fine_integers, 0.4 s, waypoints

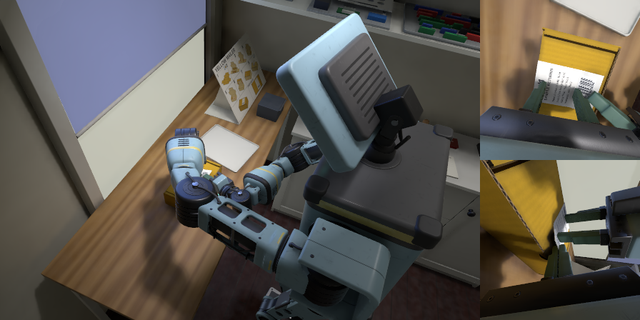R 473 -33 83, 89 -33 -32, 35 3 94, 0. L 537 -24 84, 4 -14 -99, -99 -10 -2, 50. Base. Camera 75 561 987, 28 -61 -74, -86 -50 8
47342,-3347,8305,15246,12350,7138,9,53683,-2440,8435,22667,-20544,1820,5018,0,0,0

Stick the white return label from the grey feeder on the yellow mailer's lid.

44737,-3539,10248,15188,12199,7302,1209,53773,-2359,7729,22690,-20588,1902,4989,7,4,0
